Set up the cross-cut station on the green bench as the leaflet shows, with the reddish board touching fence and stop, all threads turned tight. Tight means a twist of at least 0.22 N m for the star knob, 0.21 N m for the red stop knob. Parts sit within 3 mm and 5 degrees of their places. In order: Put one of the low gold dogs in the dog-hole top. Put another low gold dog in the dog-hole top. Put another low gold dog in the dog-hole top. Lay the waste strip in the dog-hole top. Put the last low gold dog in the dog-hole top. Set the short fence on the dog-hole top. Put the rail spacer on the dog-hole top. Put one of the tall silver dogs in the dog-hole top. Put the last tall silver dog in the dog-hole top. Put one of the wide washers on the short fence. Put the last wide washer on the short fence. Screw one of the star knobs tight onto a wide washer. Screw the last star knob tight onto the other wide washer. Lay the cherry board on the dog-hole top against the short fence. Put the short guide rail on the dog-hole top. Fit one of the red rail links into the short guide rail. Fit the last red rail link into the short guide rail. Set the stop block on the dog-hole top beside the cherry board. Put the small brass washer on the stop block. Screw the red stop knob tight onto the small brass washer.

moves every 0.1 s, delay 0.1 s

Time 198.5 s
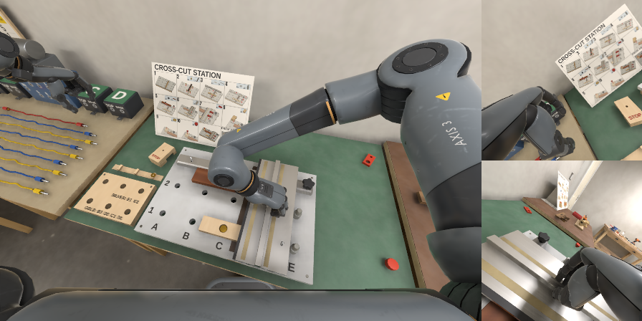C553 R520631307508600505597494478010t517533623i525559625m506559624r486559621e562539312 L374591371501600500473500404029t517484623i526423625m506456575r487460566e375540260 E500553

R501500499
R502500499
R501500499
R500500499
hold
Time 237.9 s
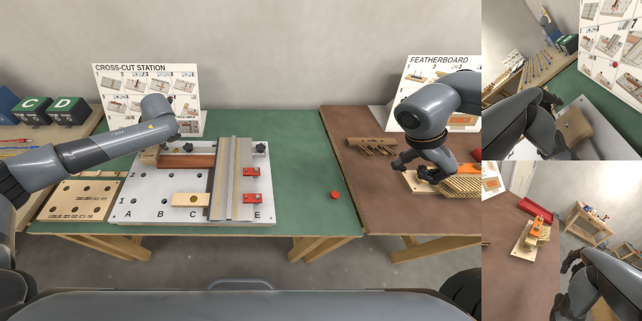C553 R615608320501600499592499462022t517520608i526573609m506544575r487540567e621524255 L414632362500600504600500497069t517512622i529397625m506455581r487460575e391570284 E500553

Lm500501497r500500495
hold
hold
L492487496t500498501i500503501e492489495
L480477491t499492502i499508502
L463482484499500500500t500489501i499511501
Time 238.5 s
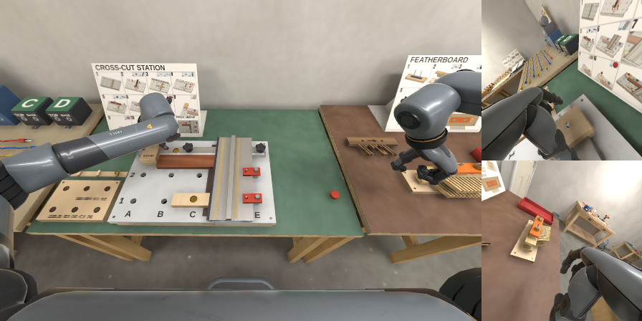C553 R615608320501600499592499462022t517520608i526573609m506544575r487540567e621524255 L413630361500600504600500497071t517513622i529395624m506456575r487460567e389569282 E500553

L449495478498499500500t500487501i499512500
L444510477i499510497
L446524478499499500500i499511490
L456536482499499500500t499497496i499513484e491498482
L467543486499499500500t500493492i500511487e496504489
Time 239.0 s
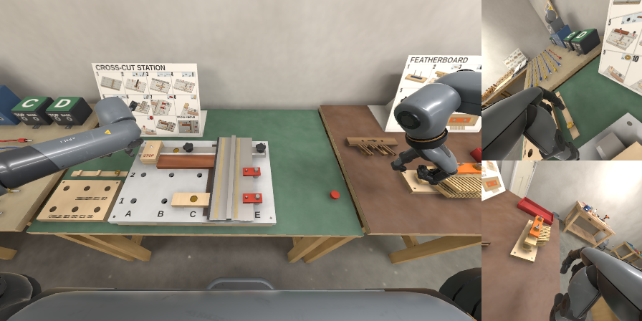C553 R615608320501600499592499462022t517520608i526573609m506544575r487540567e621524255 L387631351500600502600500498046t517498624i527414622m506456575r487460567e378561267 E500553

L481539492t500488485i499510493
L493530497t500489486i499510498
L499516500t500491491i499505500
L500505499t500491497i499505500
Li500502500
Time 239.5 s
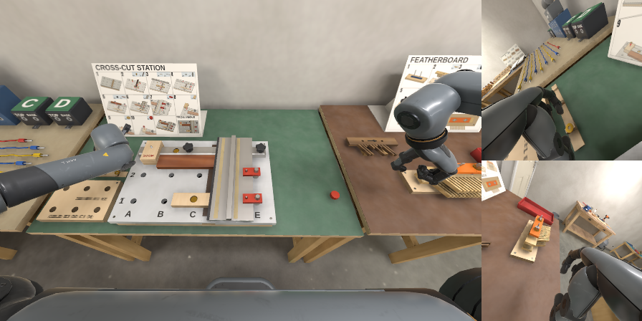C553 R615608320501600499592499462022t517520608i526573609m506544575r487540567e621524255 L378649346500600501600500499024t517484609i526430609m506456575r487460567e378565265 E500553

Lt500496499i499508498m500500499r500500499
L500500500t500501500i500501500m500500499r500501500
Lt500498499m500501500r500500501
Li500499500m500500501r500500501
Lt501492498i500507497m500500498r500499498
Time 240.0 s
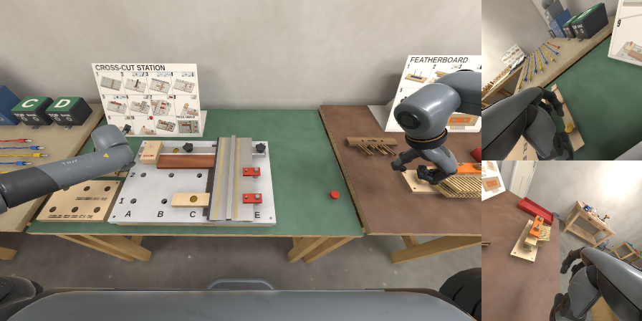C553 R615608320501600499592499462022t517520608i526573609m506544575r487540567e621524255 L378649346500600501600500499017t517478608i526434609m506456574r487460567e378565265 E500553

L500501500t500498500i500499500m500499500r500500499
L499507499
L497513497499500501500m500500501r500500501
L497515498
L499512500t500498500i500503500
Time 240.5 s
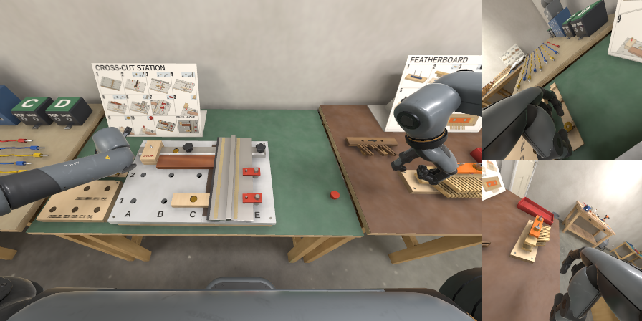C553 R615608320501600499592499462022t517520608i526573609m506544575r487540567e621524255 L377652346500600501600500499013t518474607i526433609m506456575r487460566e378567265 E500553

L500507500t500496500i500505500
Lt500495500
Li500505500
Li500505500
Li500505500
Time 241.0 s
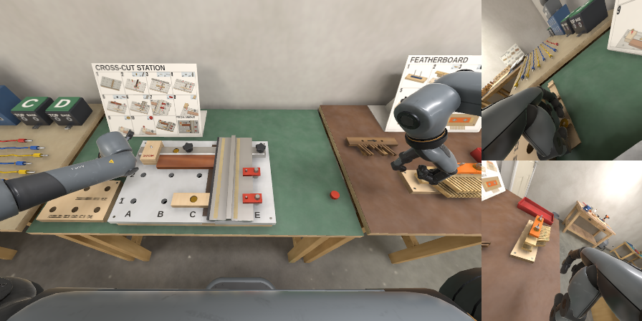C553 R615608320501600499592499462022t517520608i526573609m506544575r487540567e621524255 L377655346499600501600501499007t517470608i525438609m506456575r487460567e379569265 E500553

L500501500t500498500i500505500
Lt500501499i500501499
Lt500499498i500502498m500500498r500500498
Lt501498499i500502498m500500497r500500497
L500500500t501496499i500503499
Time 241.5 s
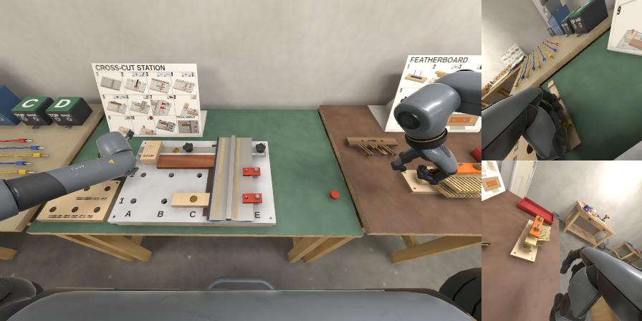C553 R615608320501600499592499462022t517520608i526573609m506544575r487540567e621524255 L377655346499600501600501499005t517470607i525442609m506456574r487460566e379569266 E500553

L500498500m500500497r500500497
L500495500t500498500i500502500m500500497r500500497
L502485501500501500500m500500497
L506475503500502500500m500500497r500499498
L517469507500505500500t501498499i500502499m500500499
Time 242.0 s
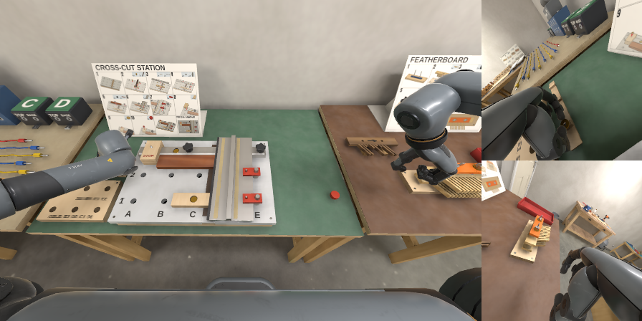C553 R615608320501600499592499462022t517520608i526573609m506544575r487540567e621524255 L377652346499600501600501498003t517469607i525443609m506456569r487459562e378567265 E500553

L529466513500508500500e501489508
L537466517500510500500e503490511
L540468519500511500500
L542471520500511500500
L543475520500512499500
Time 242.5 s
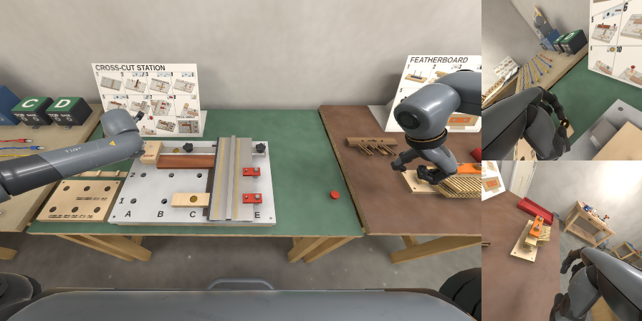C553 R615608320501600499592499462022t517520608i526573609m506544575r487540567e621524255 L393635353499600501599501483003t517469607i525443609m506456568r487458560e379562269 E500553

L541485520500512499500
L537497518500510500500
L523510511500506500500
L508517504e505506505
L501512500t500497499i500503499
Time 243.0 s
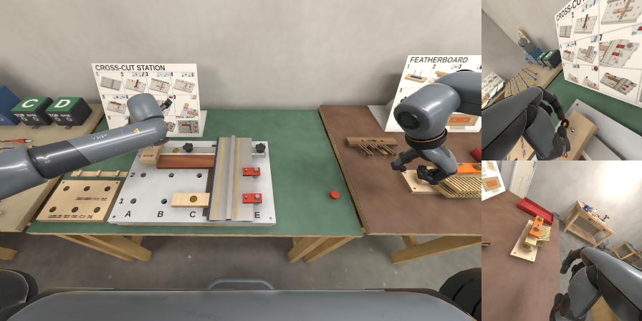C553 R615608320501600499592499462022t517520608i526573609m506544575r487540567e621524255 L412629363500600501594501465003t517469607i525443609m506456568r487458560e385566278 E500553

hold
hold
hold
hold
Lt501498500
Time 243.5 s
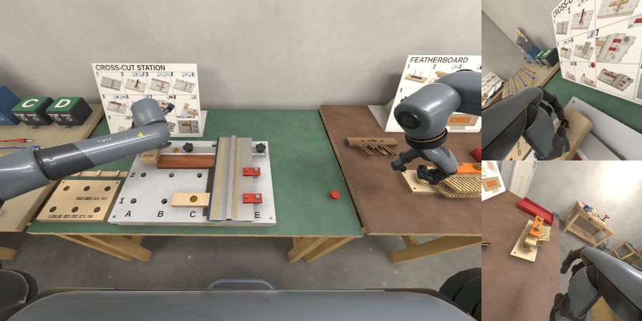C553 R615608320501600499592499462022t517520608i526573609m506544575r487540567e621524255 L413632363500600501594500465003t517469607i525443609m506456568r487458560e386567279 E500553

L500500500
Li500502499
L500500500t501497499
L499501500499500501500
L499502499499500502500
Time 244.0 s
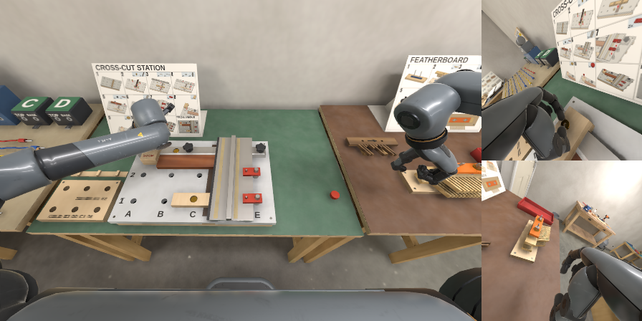C553 R615608320501600499592499462022t517520608i526573609m506544575r487540567e621524255 L413632363500600501594500465003t517469608i525444609m506456568r487458560e386567279 E500553

L499503500
L499505500
L500505499
L500505499
L500499500
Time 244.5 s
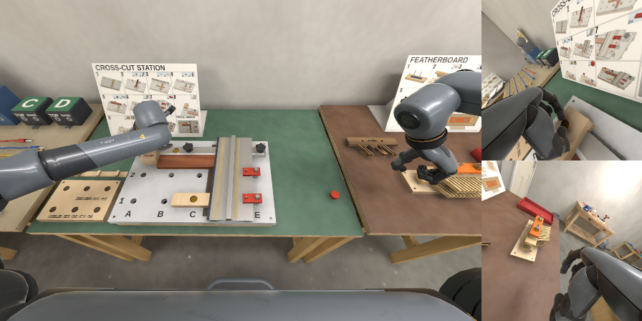C553 R615608320501600499592499462022t517520608i526573609m506544575r487540567e621524255 L412634363498600501594502465003t517469608i525443609m506456568r487458560e386568279 E500553

hold
hold
hold
hold
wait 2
L499500500499500500500
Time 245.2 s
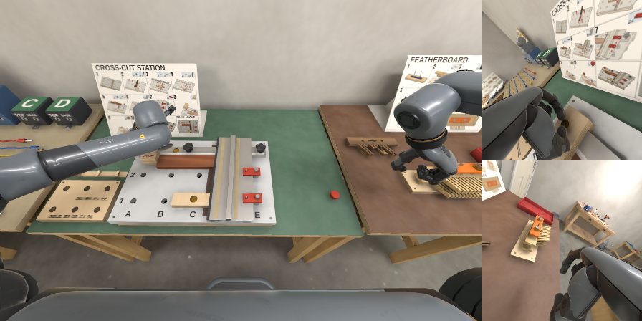C553 R615608320501600499592499462022t517520608i526573609m506544575r487540567e621524255 L413634363499600501594502465003t517469608i525443609m506456568r487458560e386568279 E500553

L499499500498500500500
L499499500
hold
L500500499
hold
L501500499
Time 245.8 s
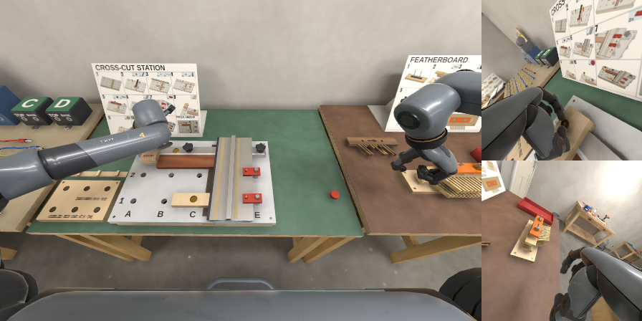C553 R615608320501600499592499462022t517520608i526573609m506544575r487540567e621524255 L412634363499600499594501465003t517469608i525443609m506456568r487458560e386567279 E500553

L501500500
hold
L501500501
L500500501
L499500501
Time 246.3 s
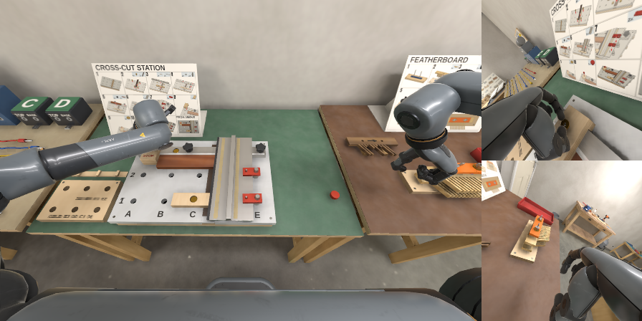C553 R615608320501600499592499462022t517520608i526573609m506544575r487540567e621524255 L413634363499600499594501465003t517469608i525443609m506456568r487458560e387568280 E500553

hold
L499501500
L500502499
L500503499
L500504500
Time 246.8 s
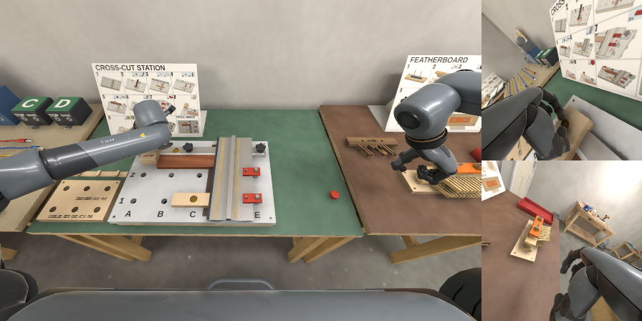C553 R615608320501600499592499462022t517520608i526573609m506544575r487540567e621524255 L412634363499600499594501465003t517469608i525443609m506456568r487458560e387568280 E500553

L500503500
L500503499
L500502499
hold
L500502500
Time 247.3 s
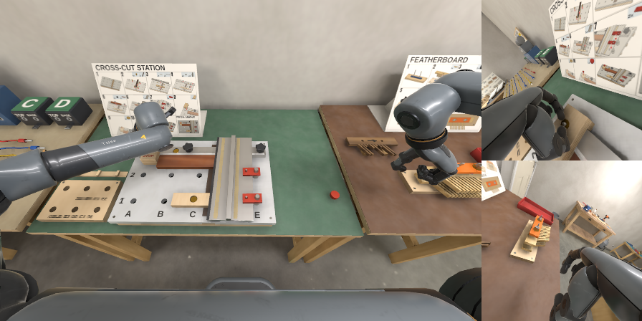C553 R615608320501600499592499462022t517520608i526573609m506544575r487540567e621524255 L412635363499600499594501465003t517469608i525443609m506456568r487458560e387568280 E500553

hold
hold
Lt501499500i500501500
L500502500t500501500i500501500
Li500499500
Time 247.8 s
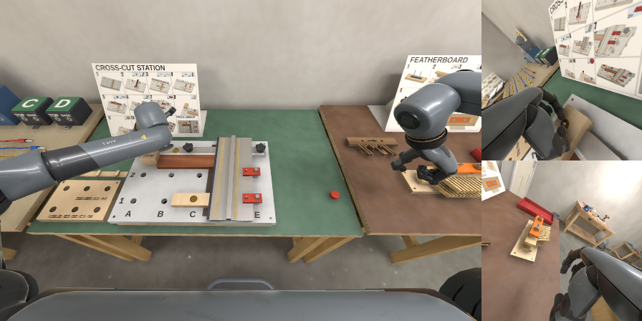C553 R615608320501600499592499462022t517520608i526573609m506544575r487540567e621524255 L412635363499600499594501465003t517468607i525443609m506456568r487458560e387569280 E500553

L500499500t500502500i500498500
L500488500t500503500i500497500
L500474501t500504500i500496500
L500463501t500506501i501492500m500500503r500501503
L500459500t501503501m500500505r500501504
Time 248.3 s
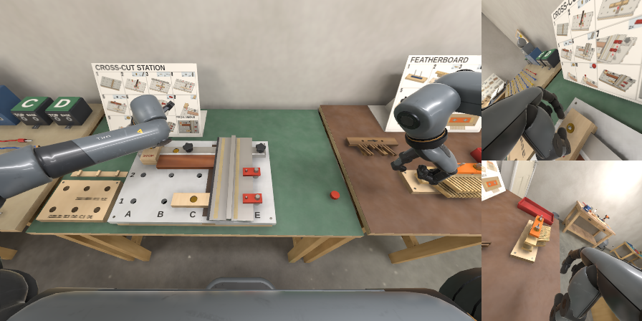C553 R615608320501600499592499462022t517520608i526573609m506544575r487540567e621524255 L412628363499600499594501465008t517472607i525439609m506456568r487459561e386567279 E500553

L500466500t500502500m500500505r500501505e497483501
L500476500m500500504
L500487500r500500502
hold
Lr500500501
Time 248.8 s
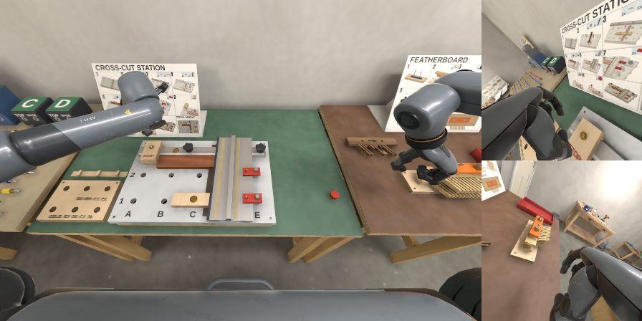C553 R615608320501600499592499462022t517520608i526573609m506544575r487540567e621524255 L412615363498600499594501465013t517475607i526433609m506456575r487460566e384560279 E500553

hold
hold
hold
L500501500
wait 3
B500500495
B500500482
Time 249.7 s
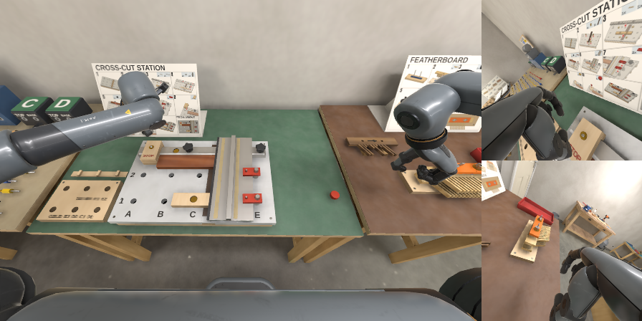C553 R615608320501600499592499462022t517520608i526573609m506544575r487540567e621524255 L412615363498600499594501465013t517475607i526433609m506456575r487460567e385560279 E500553

R501500499 B500500463
L502499500 B500500446
L503499500 B500500439
R502501499 L503499500 B500500441
B500500451
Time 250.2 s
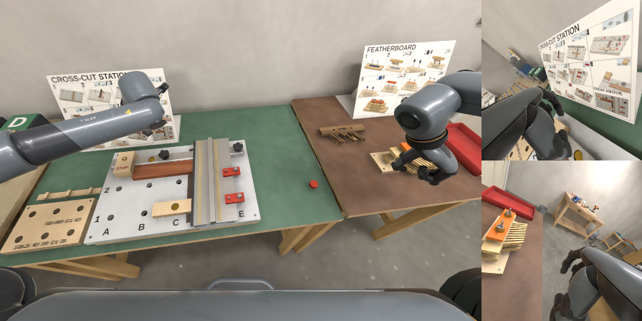C553 R615608319501600499592499462022t517520608i526573609m506544575r487540567e620524257 L412615363499600499594501465013t517475607i526433609m506456575r487460567e383560277 E500553

B500500467
L497501500 B500500486
R497499502 L496501499
R498499502
hold
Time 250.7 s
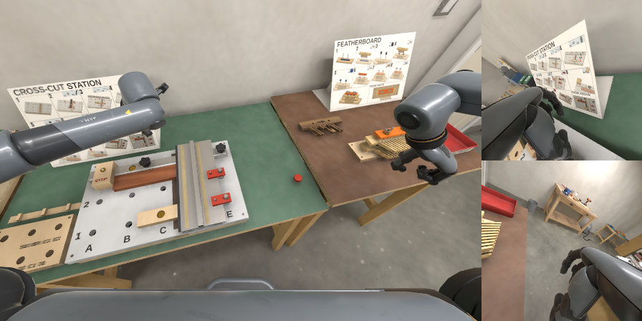C553 R615608320501600499592499462022t517520608i526573609m506544575r487540567e621524255 L412615363498600499594501465014t517475607i526433609m506456575r487460567e385560279 E500553

hold
L501499500
hold
hold
hold
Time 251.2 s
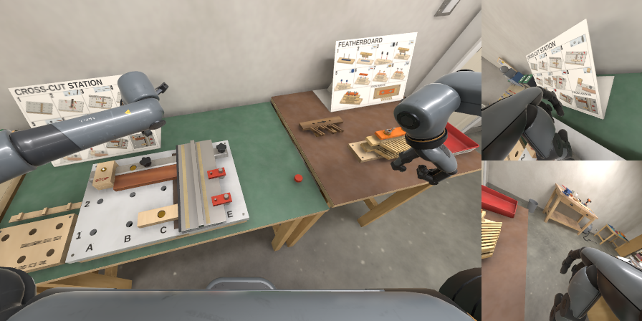C553 R615608320501600499592499462022t517520608i526573609m506544575r487540567e621524255 L412615363498600499594501465014t517475607i526433609m506456575r487460567e384560279 E500553

Lt500502504i500496505m500500504
Lt500511511i501485513m500497519
Lt500523516i502471515m500476541
Lt500532512i503467509m500453544
Lt500527504i502478502m500441530
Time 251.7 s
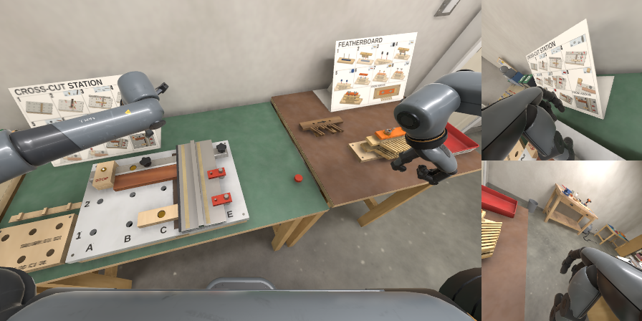C553 R615608320501600499592499462022t517520608i526573609m506544575r487540567e621524255 L412615363498600499594501465044t517490621i527411624m506447605r487460567e384560279 E500553

Lm500464511
Lt500507498i500497499m500477501
hold
hold
L514502498500508500500t500493501i499505501m500502499
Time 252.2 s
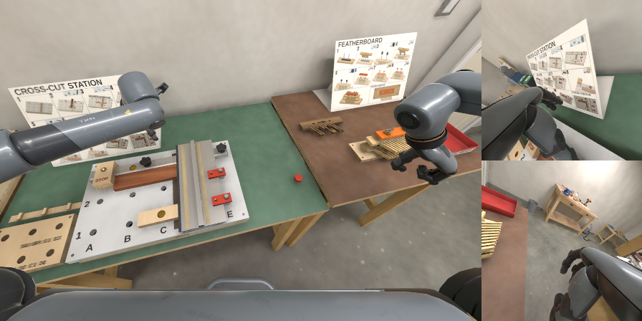C553 R615608320501600499592499462022t517520608i526573609m506544575r487540567e621524255 L412615363498600499594501465096t516513622i529395624m506394625r487460567e384560279 E500553

L531505495500516500500t500489502i499512501m500509500
L545507493500523500500t500489501i499515501m500512500
L554508492500528500500t500488500i499512500m500512500
L559510491500530500500t500489500i499511500m500512500e505504506
L560510490500531499500t500487500i499512500m500512500
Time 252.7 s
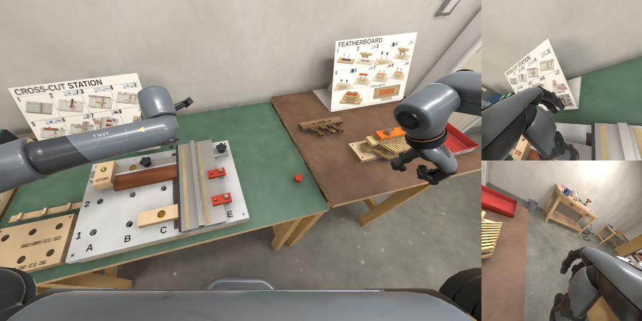C553 R615608320501600499592499462022t517520608i526573609m506544575r487540567e621524255 L434618360498600499573501432073t517498623i527411625m506407625r487460567e386563280 E500553

L559509490500531499500t500487500i499511500m500512500
L559510490499531499500t500494500i500505500m500511500
L559510491499531499500t500496500i500504500m500505500e514509513
L559510491500531499500t500497500i500502500m500504500e515507514
L560510491500531499500t500501500i500501500m500501500e517507515
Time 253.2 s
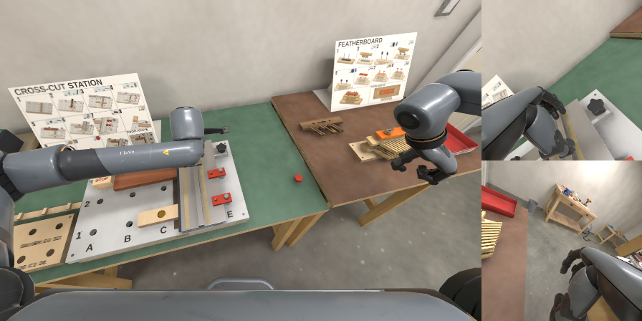C553 R615608320501600499592499462022t517520608i526573609m506544575r487540567e621524255 L467624355498600499522500402047t517486624i526422625m506421625r487460567e392567286 E500553

L560510491500531499500t500497500i500503500m500503500r500500499e519508515
L559510491500531498500t500499500i500501500m500501500r500500501e522506516
L559510490499531498500t500497500i500502500m500501500r500500499
L559511491499531499500t500499500i500499500r500500501
L560511491500531499500
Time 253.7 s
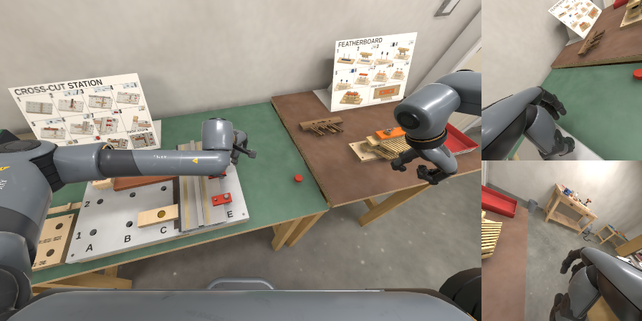C553 R615608320501600499592499462022t517520608i526573609m506544575r487540567e621524255 L500629349499600499463499407043t517483624i526425625m506424625r487460566e403571295 E500553

L559511491500531498500e534501518
L559511491500531498500e538497518
L559511491500530499500
L559511491499530499500
L556512492499529498500
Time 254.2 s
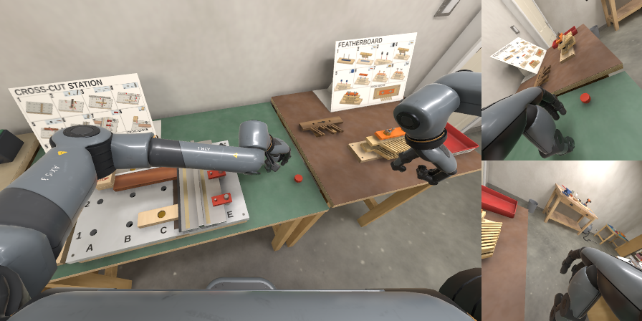C553 R615608320501600499592499462022t517520608i526573609m506544575r487540567e621524255 L533636344499600499417499444043t517483624i526424625m506424625r487460567e424571305 E500553

L552513493500527498500
L536516495500518499500
L519516498500510499500
L507511500
L501504500
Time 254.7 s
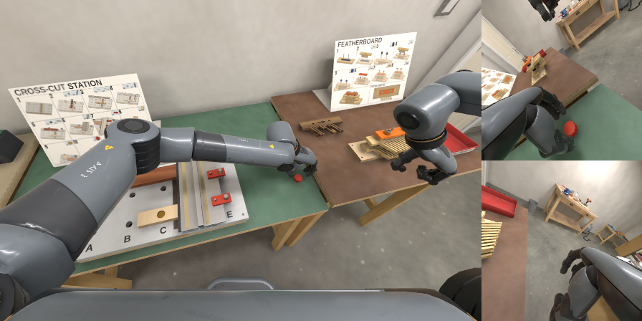C553 R615608320501600499592499462022t517520608i526573609m506544575r487540567e620524255 L552644341500600499403500477043t517483624i526424625m506424625r487460567e446570309 E500553

hold
hold
hold
L501508502e504501500
L502516503t500497500i500503500m500503500e507505498
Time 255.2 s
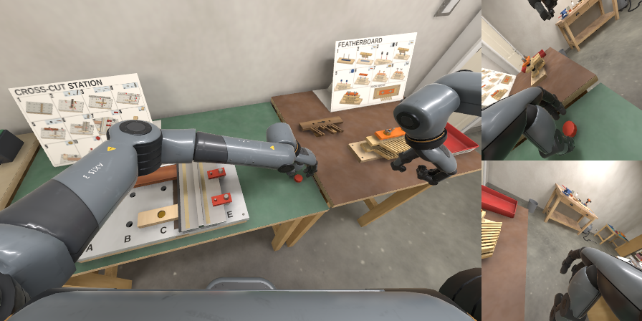C553 R615608320501600499592499462022t517520608i526573609m506544575r487540567e621524255 L553645341501600499403501476043t517483624i526424625m506424625r487460567e447571309 E500553

L502516502t500492500i499509500m500508500e506509496
L500514500t500488500i499512500m500512500e504507497
L500508500t500489500i499513500m500512500
L500503499t500489500i499506500m500511500
Lt500502500i500500499m500506500
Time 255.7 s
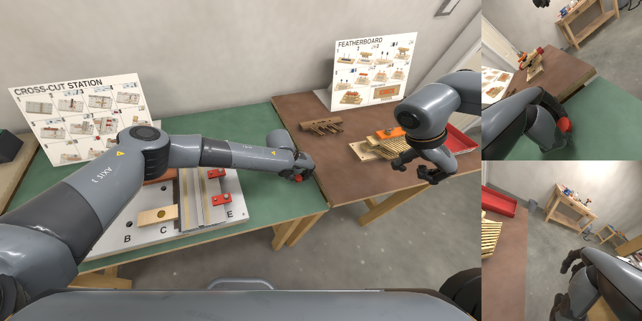C553 R615608320501600499592499462022t517520608i526573609m506544575r487540567e621524255 L553652342501600499403501476023t516475624i525434626m506436625r487460567e450573308 E500553

Lt501496499i500504499m500501499r500500499
Lt502491497i499507498m500503497r500500497
Lt502484496i499509498m500504497
Lr500500497
Lt501485496i499509498m500505498r500500497
